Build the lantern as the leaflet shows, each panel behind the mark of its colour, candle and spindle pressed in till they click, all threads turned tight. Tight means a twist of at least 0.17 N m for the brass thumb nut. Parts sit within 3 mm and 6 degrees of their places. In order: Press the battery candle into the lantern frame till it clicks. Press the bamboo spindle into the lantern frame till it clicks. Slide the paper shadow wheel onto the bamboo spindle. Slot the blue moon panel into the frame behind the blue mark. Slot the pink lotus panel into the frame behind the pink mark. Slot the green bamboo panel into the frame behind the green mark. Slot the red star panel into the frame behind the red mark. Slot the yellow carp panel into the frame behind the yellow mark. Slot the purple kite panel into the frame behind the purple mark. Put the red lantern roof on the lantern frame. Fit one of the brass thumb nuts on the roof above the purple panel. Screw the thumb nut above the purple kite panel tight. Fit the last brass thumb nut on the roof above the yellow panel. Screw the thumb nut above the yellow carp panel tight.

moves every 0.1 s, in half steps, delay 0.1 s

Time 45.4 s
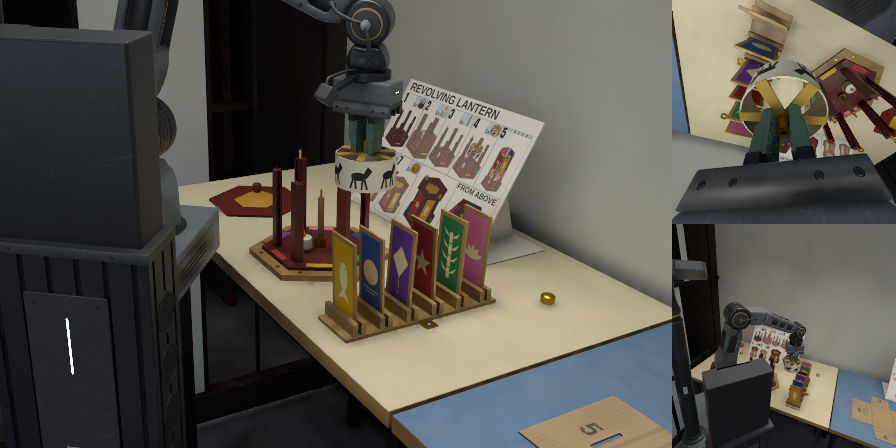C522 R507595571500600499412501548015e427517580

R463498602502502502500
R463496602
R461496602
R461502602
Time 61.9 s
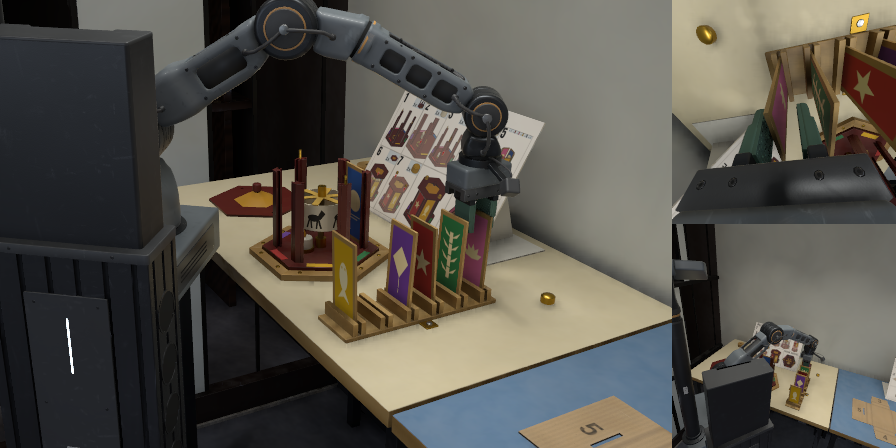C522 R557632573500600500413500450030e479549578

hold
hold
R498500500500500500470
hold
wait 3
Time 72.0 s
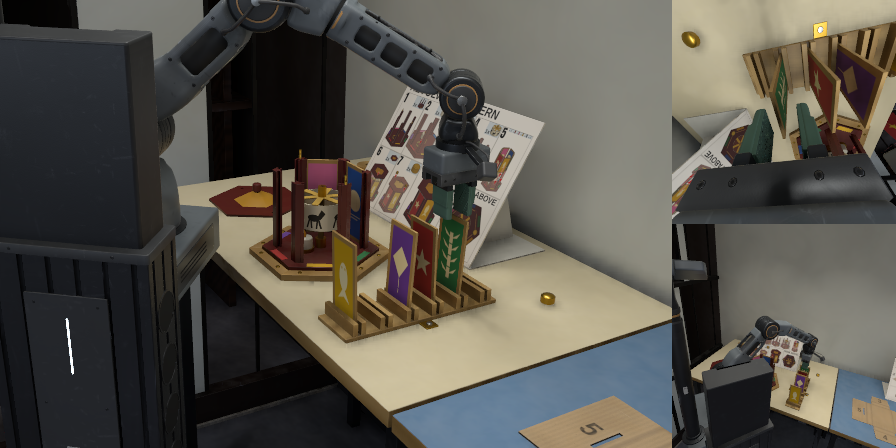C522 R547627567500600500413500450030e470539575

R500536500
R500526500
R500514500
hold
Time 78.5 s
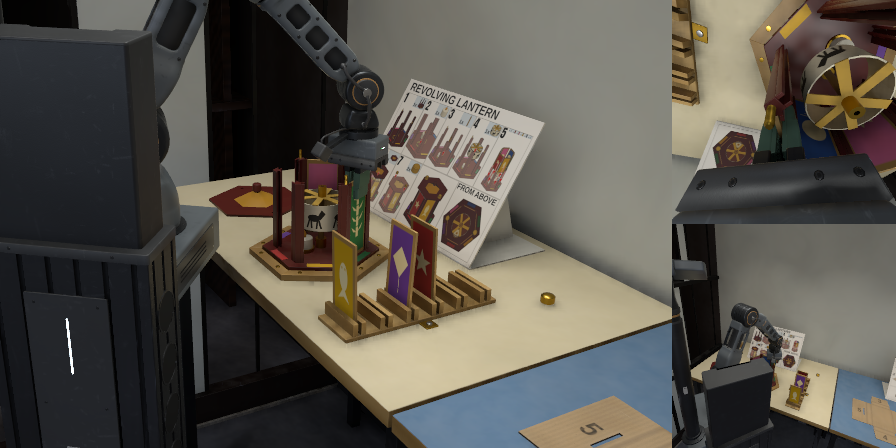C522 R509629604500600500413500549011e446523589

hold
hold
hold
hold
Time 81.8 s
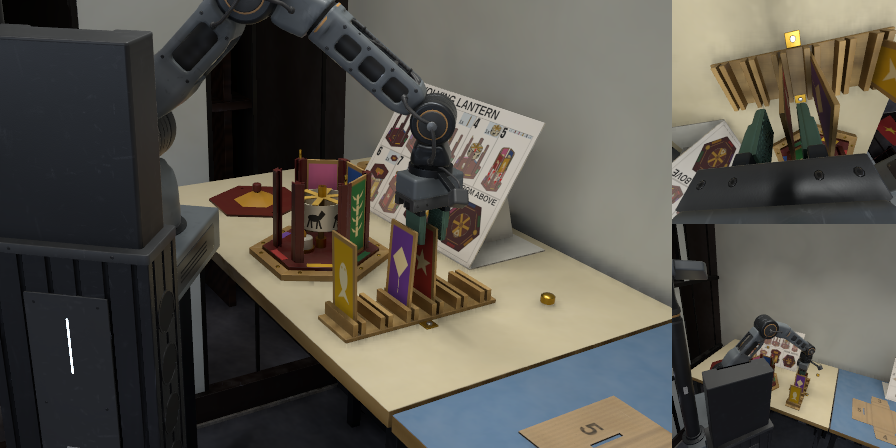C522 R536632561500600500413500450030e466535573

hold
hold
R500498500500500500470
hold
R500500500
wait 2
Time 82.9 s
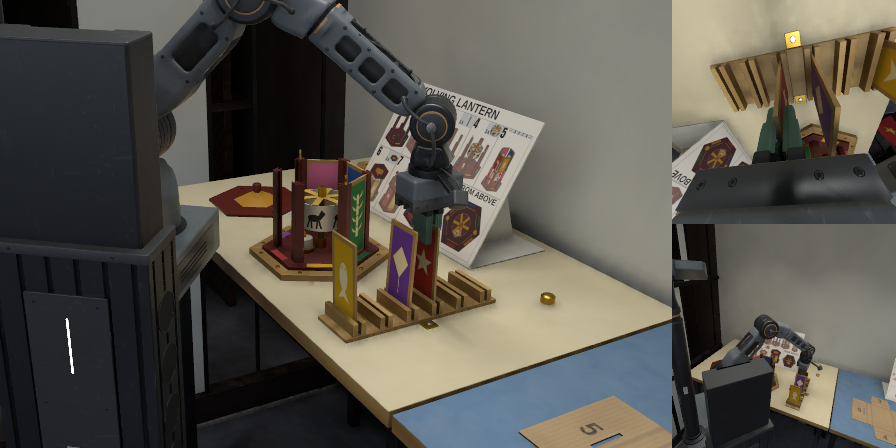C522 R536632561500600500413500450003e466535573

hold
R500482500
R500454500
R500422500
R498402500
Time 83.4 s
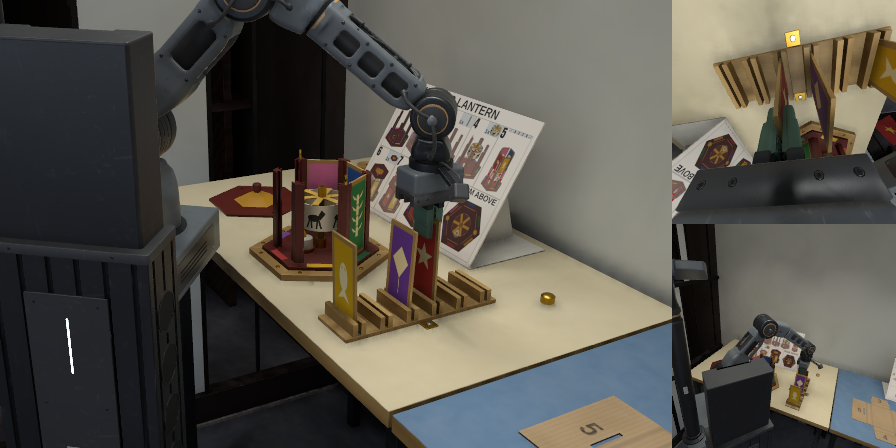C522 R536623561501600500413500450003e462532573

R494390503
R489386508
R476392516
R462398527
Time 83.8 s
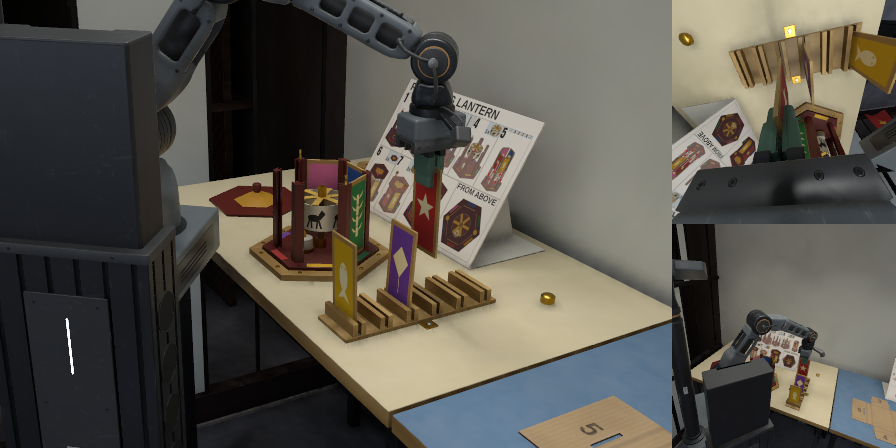C522 R533599562501600500413500450003e452526575

R444414540
R429432549
R419452557
R412468562
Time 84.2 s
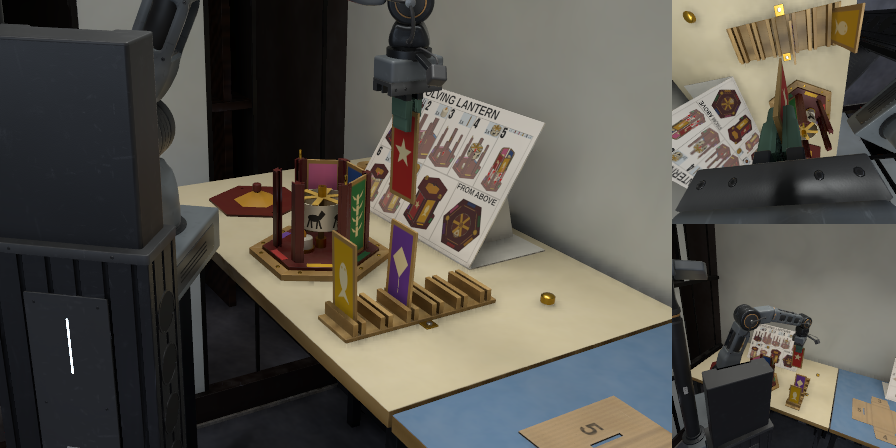C522 R522585571501600500413501450003e435519579

R408480565
R408486567
R408488567
R406488567
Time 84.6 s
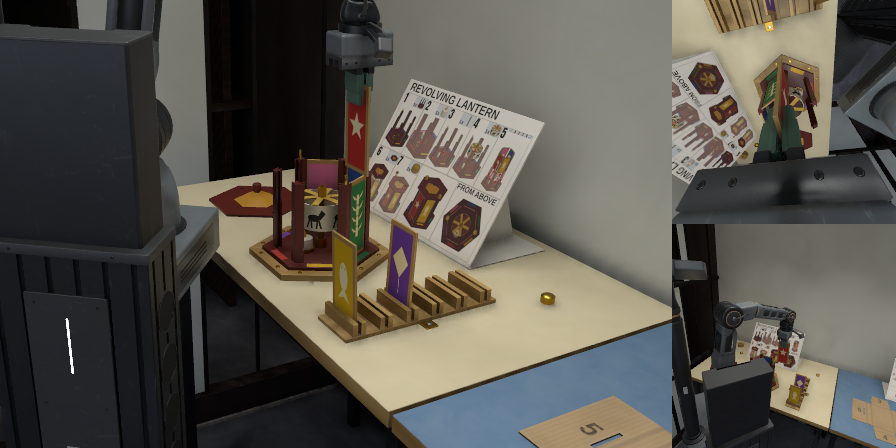C522 R500580587501600499413501450003e416516581

R406490567
R408494567
R421514557
R441544543
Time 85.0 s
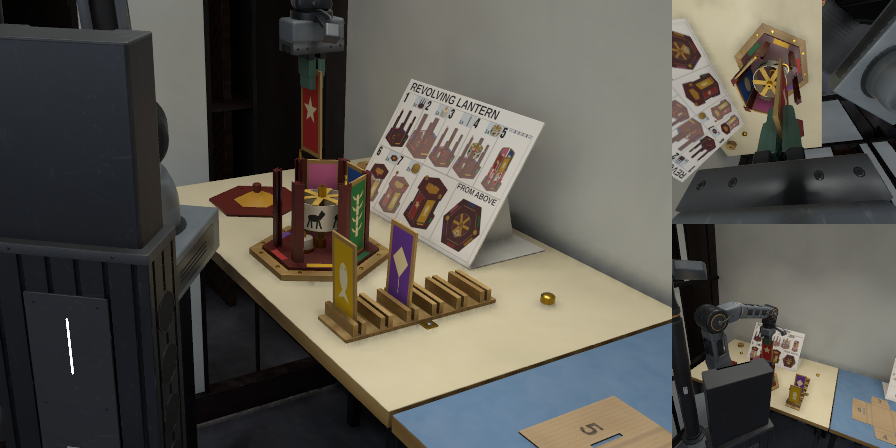C522 R481579601501600499413501450003e400518577

R466556526
R486548513
R496530503
hold
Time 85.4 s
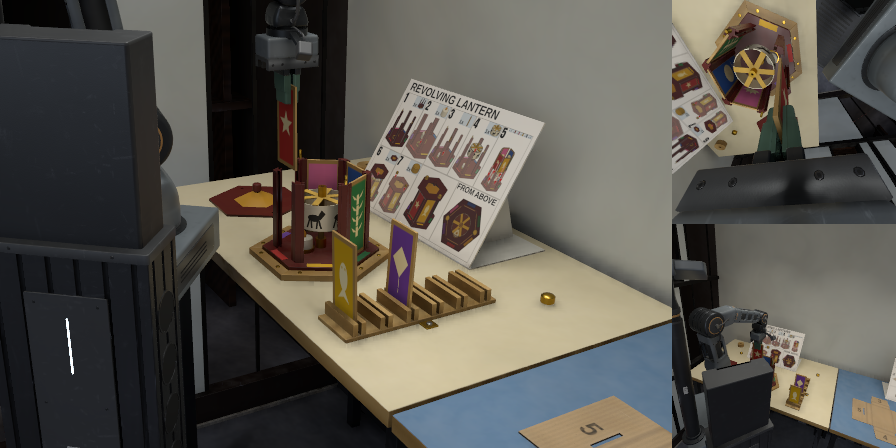C522 R477589605501600500413500450003e400518575

hold
hold
R500506500500498500500
R500512500
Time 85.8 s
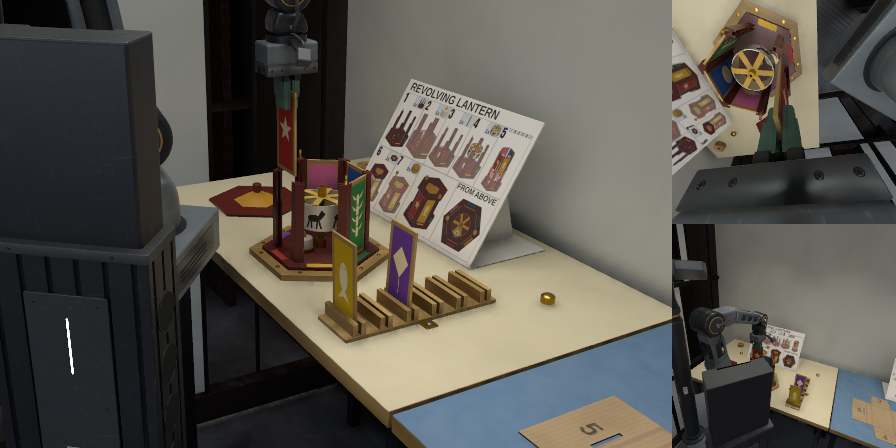C522 R477589604501600500414500450003e400518575

R500514500
R500512500
R500510500
R500508500
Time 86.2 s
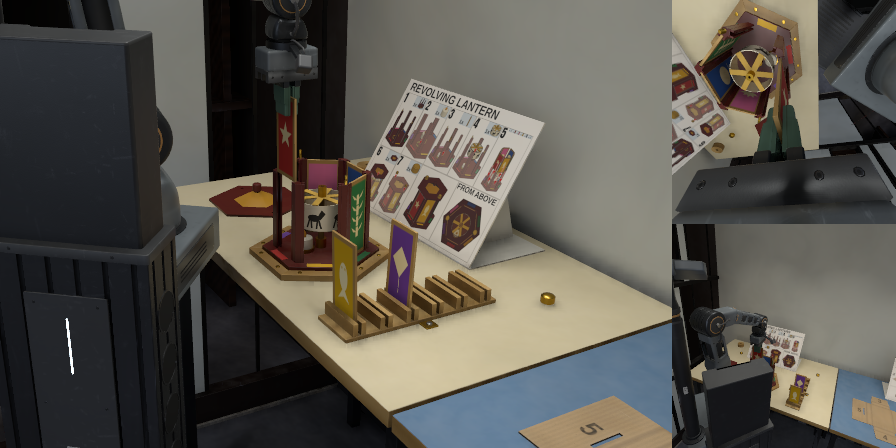C522 R477592604500600500414500449003e400518576

hold
hold
hold
R500526500
R500552500
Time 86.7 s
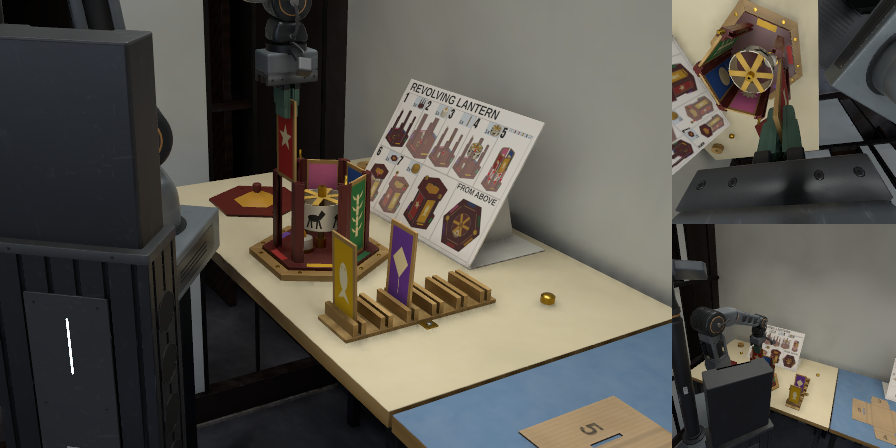C522 R477593604501600500414500449003e401517576

R502568502
R502572500
R500574500
R500574502
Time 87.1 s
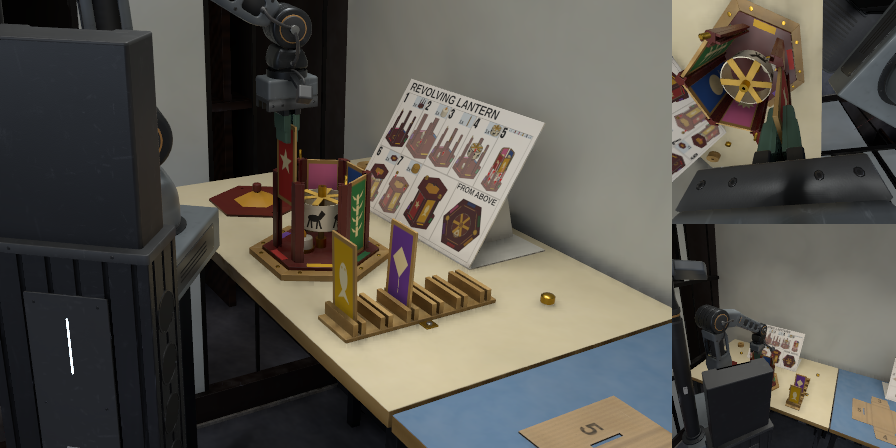C522 R477608604500600500414500449003e408516579

R502574502
R502570500
R502558500500500500500
R502542502
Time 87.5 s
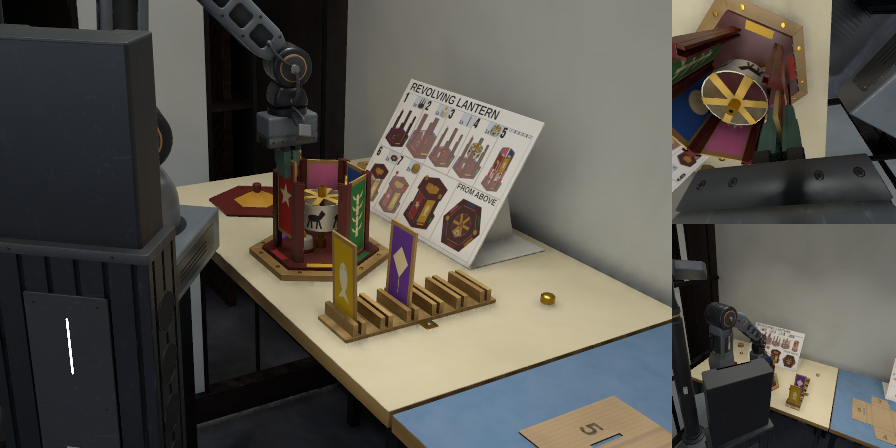C522 R477625604500600500414500449003e419516583

R500530502
R502520502
hold
R502502502
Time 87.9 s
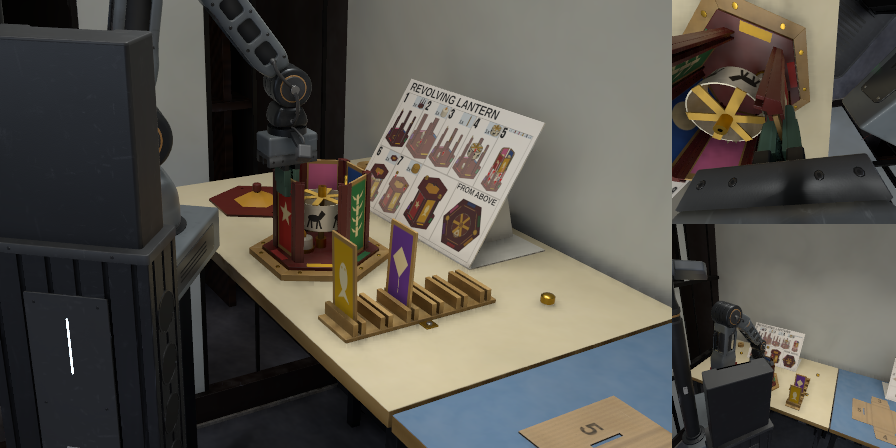C522 R477629604500600500414500449003e423517584

hold
hold
R502500502500500500527
hold
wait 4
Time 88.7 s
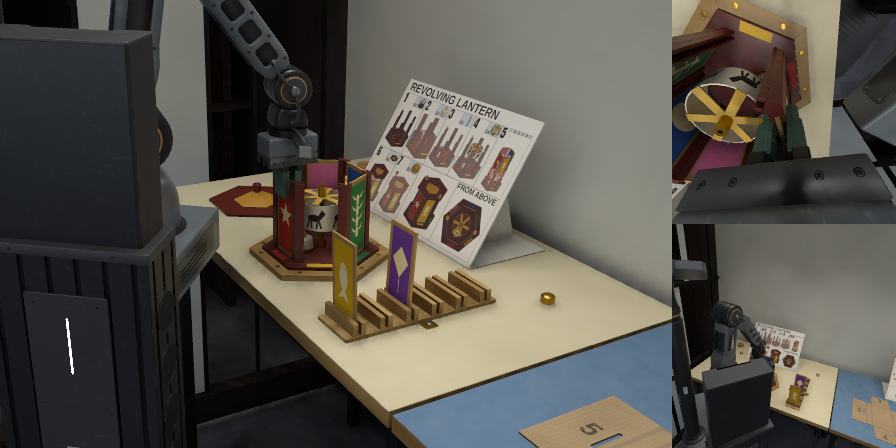C522 R477629605500600500414500449023e424517584

hold
hold
R500484500
R498458500
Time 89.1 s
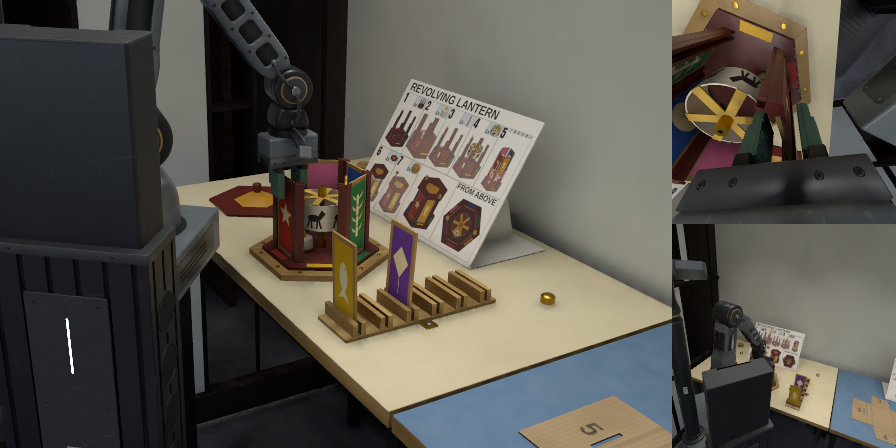C522 R477629605500600500414500449030e422516584

R503432491
R510416476
R522424451
R533452425
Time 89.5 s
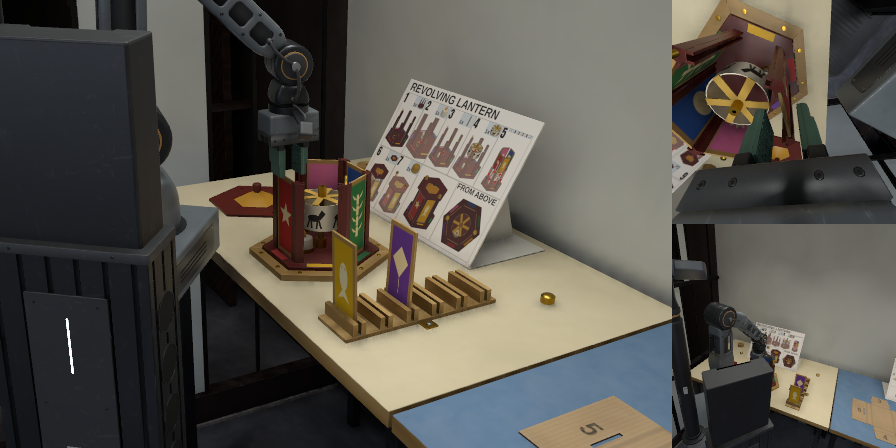C522 R479614601500600500414500449030e411516580

R543478409
R548490402
R547494400
R545496401
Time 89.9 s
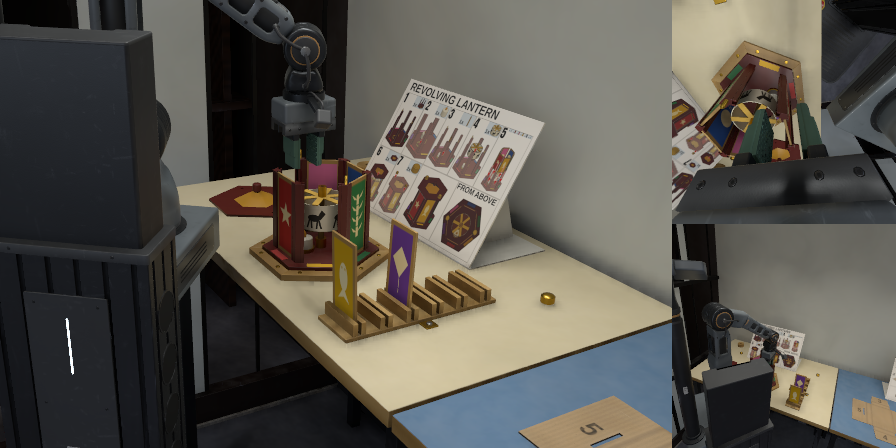C522 R487609582500600500414500450030e415516581

R545496401498498498500
R547494398
R547496398
R547502400500500500500
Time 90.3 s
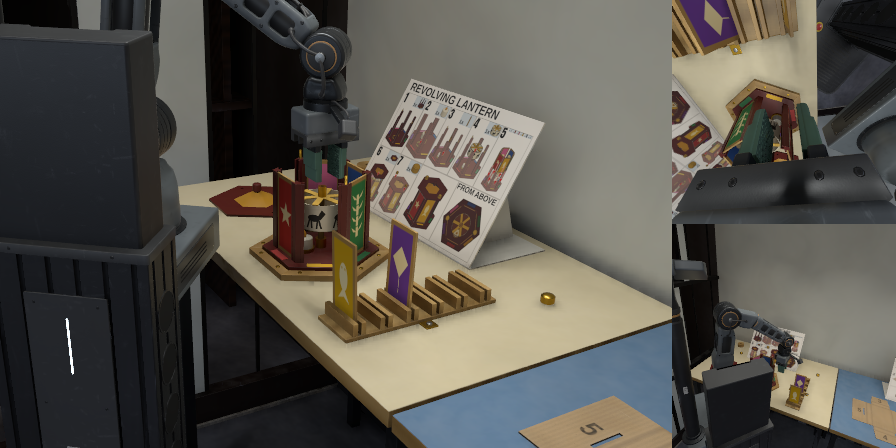C522 R498607558500600500414500449030e425517578

R541518411
R533542431
R521552458
R511544480
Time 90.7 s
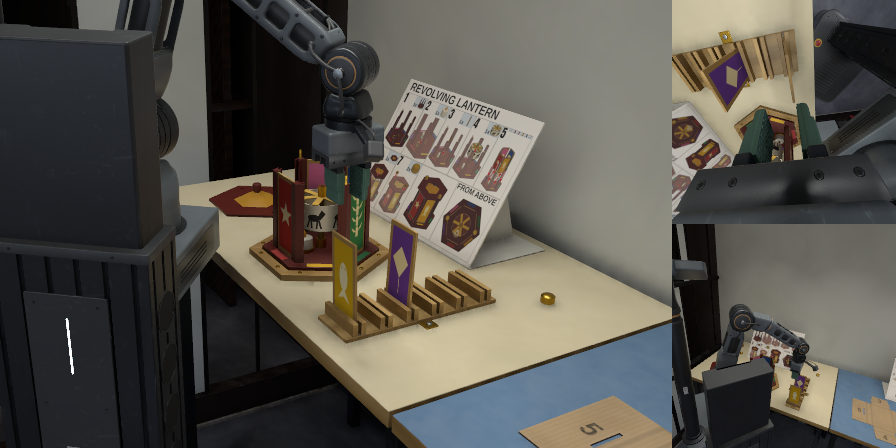C522 R504612544500600501414500449030e437520572

R501530494
hold
hold
R502500500
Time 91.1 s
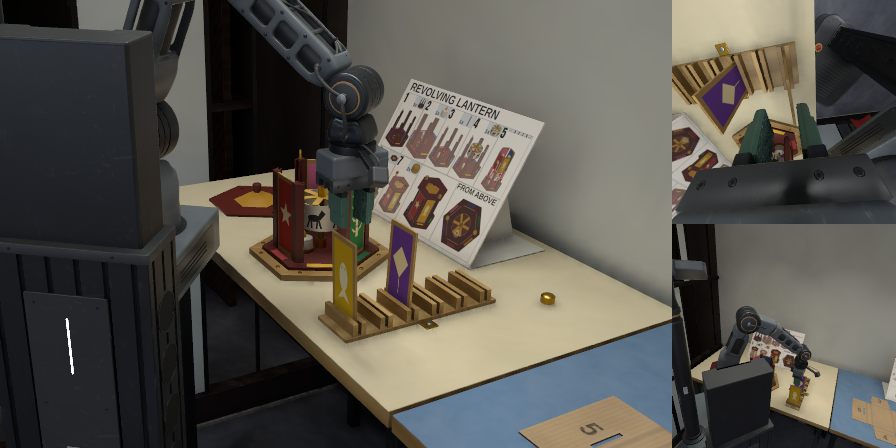C522 R504618542500600500414500449030e439521571

hold
R498514498
R493538497500502500500
R491552497500504500500
R496550499
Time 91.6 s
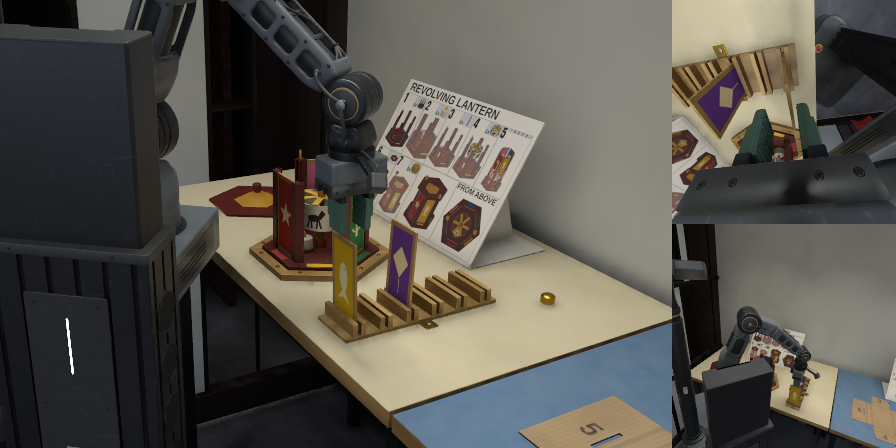C522 R504623542500600500414500450030e442522569

R498542500
R500532500
R500520500
R500508500
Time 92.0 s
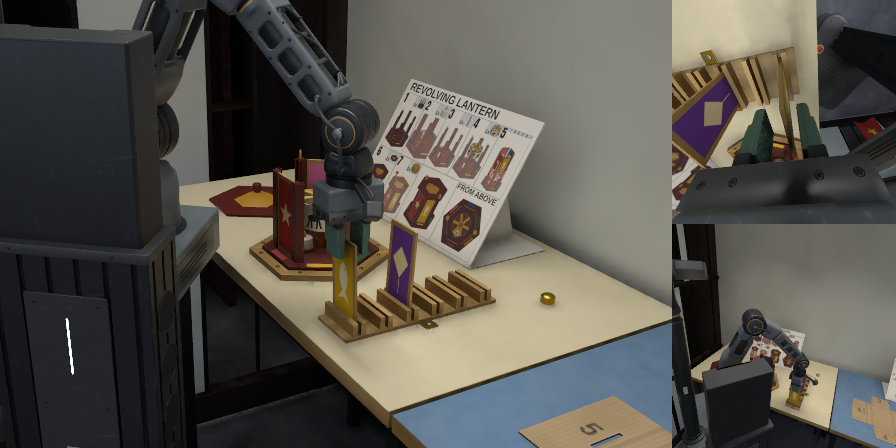C522 R503631542500600500413500450030e446524567

hold
hold
R500500500500500500470
hold
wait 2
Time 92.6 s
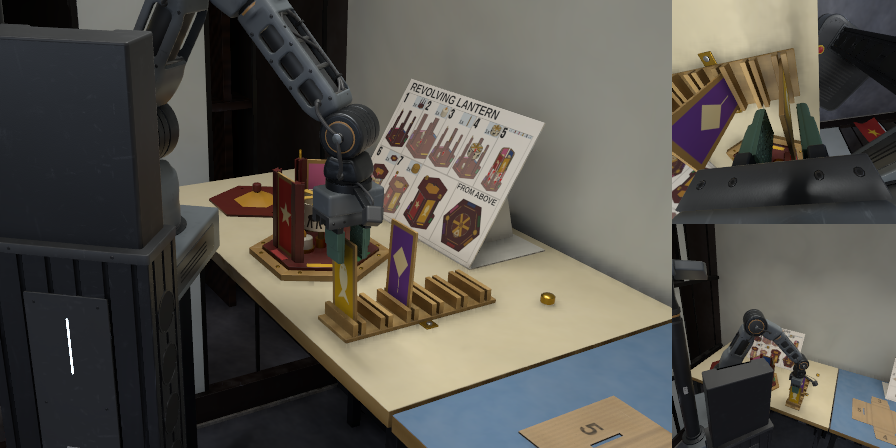C522 R503632542500600500413500450025e446524567

hold
hold
hold
hold
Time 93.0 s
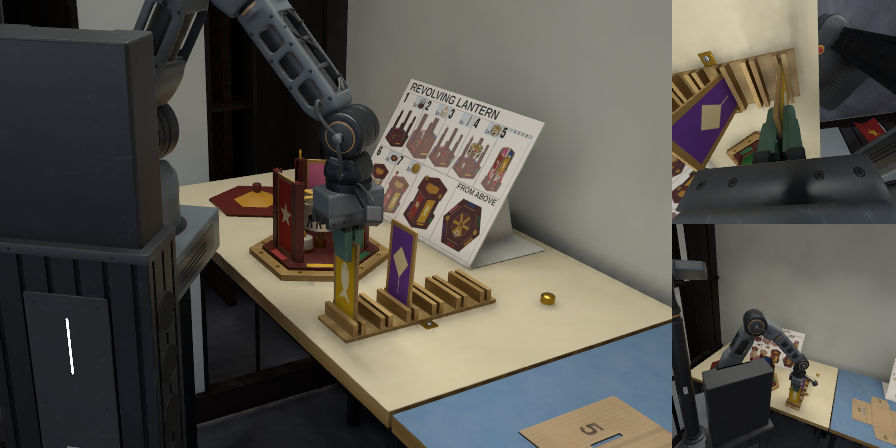C522 R503632542500600500413500450003e446524567

R500494500
R500470500
R500442502
R497416509500494500500
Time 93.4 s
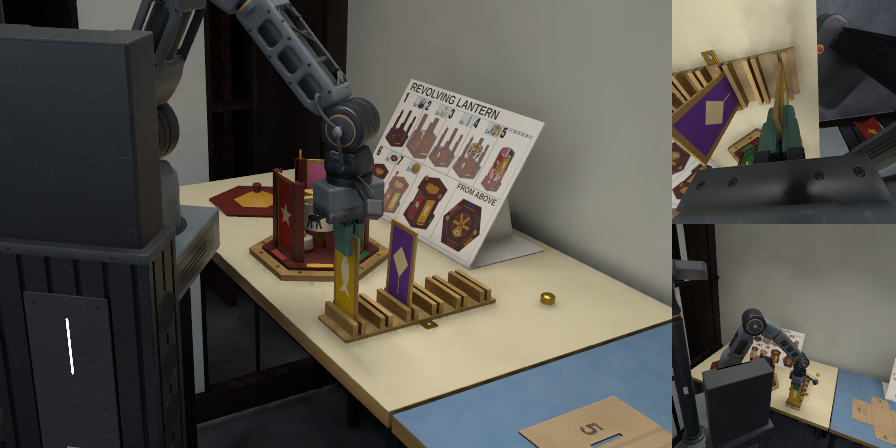C522 R503623542500600500413500450003e443522569

R494402521500488500500
R491402538500478500500
R487412555500468500500
R484424572500460500500
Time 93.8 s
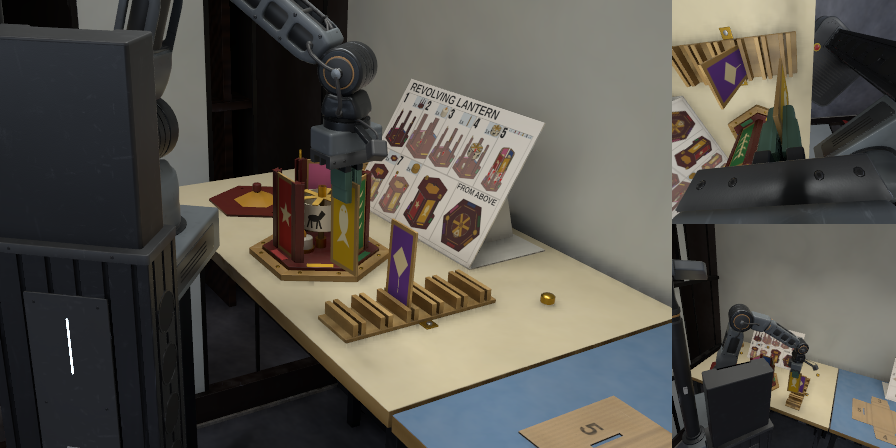C522 R502605550501600500422501437003e430518576

R482434584500454500500
R480442591500450502500
R480446593500446502500
R480448593502446500500
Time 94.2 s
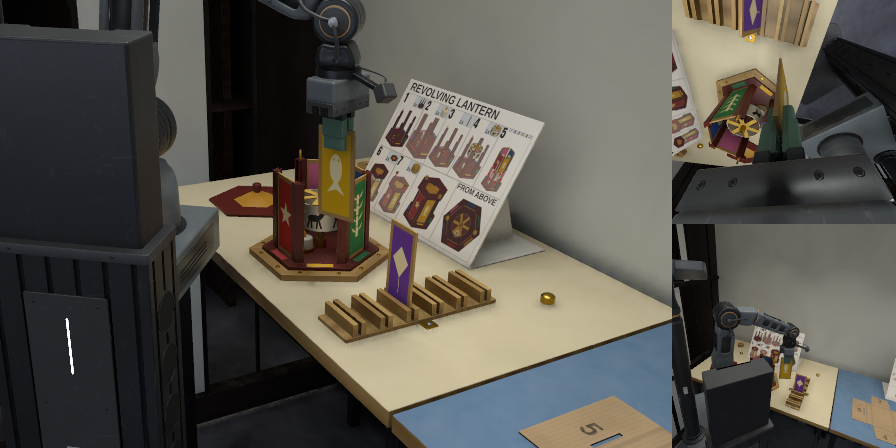C522 R498590571501600499454500411003e418516581

R480446593502446500500
R480448595500446502500
R482458593500448502500
R485496576502458500500
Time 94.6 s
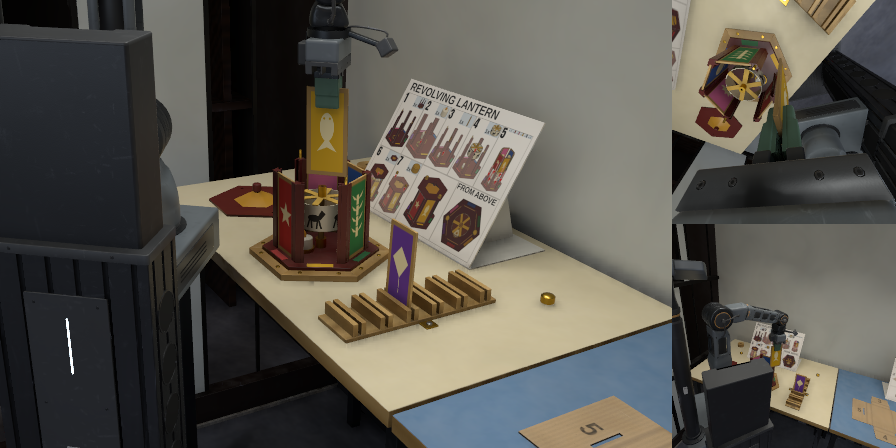C522 R494581590501600499490499401003e411516581

R489532555502468500500
R495544529502482502500
R500534510
R500518502500500500500
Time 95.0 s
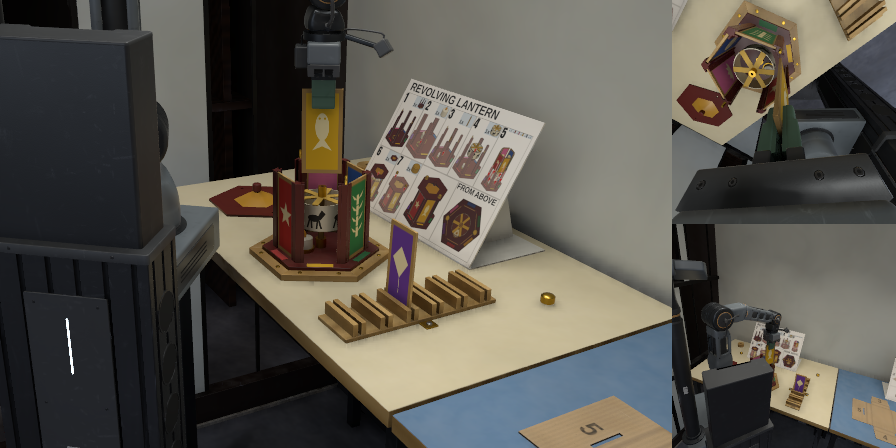C522 R493588595500600500501500400003e412516581

hold
hold
hold
R500506498
R500512498
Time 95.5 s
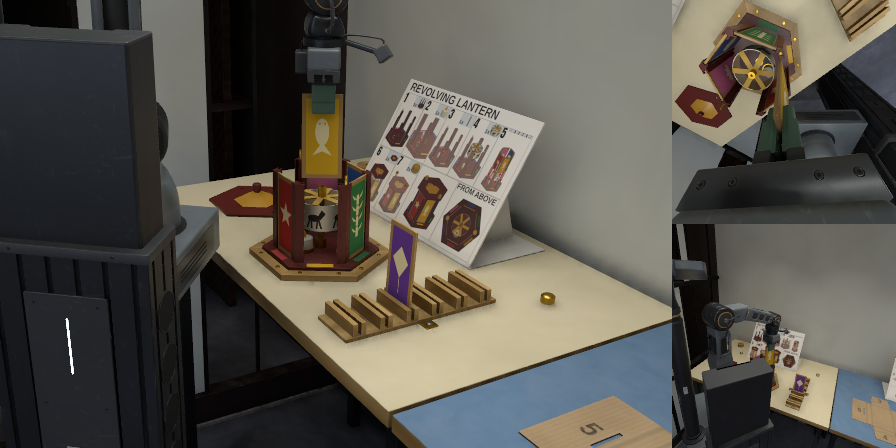C522 R493589595500600500501500400003e412516581

R500514498
R500512500
R500512500
R500510500
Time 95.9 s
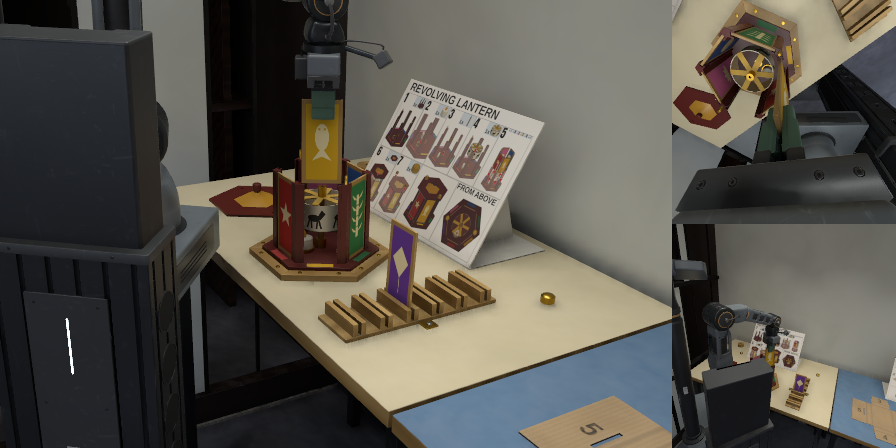C522 R493592595500600500501500400003e413516581

hold
hold
hold
R500526500
